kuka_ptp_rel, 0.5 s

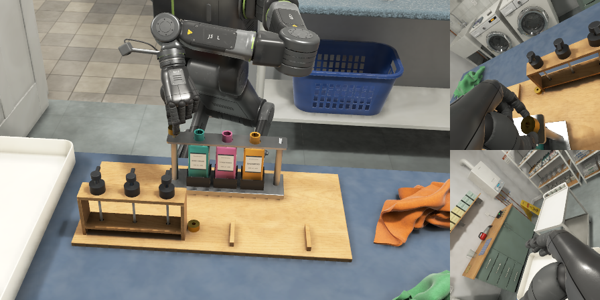R joints 118 49 -67 118 -128 94 -25, 498 -188 536, 83 53 -18, 50 -85 -17, 96, tips 15 -12 123, 21 106 124, 4 106 125, -13 107 122, -28 104 102. L joints 95 31 -83 104 57 -111 107, 513 157 183, 3 1 -100, -73 -68 -3, 13, tips 15 -27 124, 16 -65 125, 7 -45 63, -10 -43 56, -22 -42 51. Torso joints 292. Base. Camera 1506 694 933, -75 -31 -59, -40 92 3

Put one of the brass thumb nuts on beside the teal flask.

R: PTP_REL {A1 -0.19, A2 0.04, A3 -0.12, A4 0.19, A5 -0.15, A6 -0.05, A7 0.18}
L: PTP_REL {A1 2.76, A2 5.34, A3 -5.36, A4 4.84, A5 0.09, A6 12.95, A7 -10.69}
L: GRIP(0.0)
SET_torso({t1 1.5})
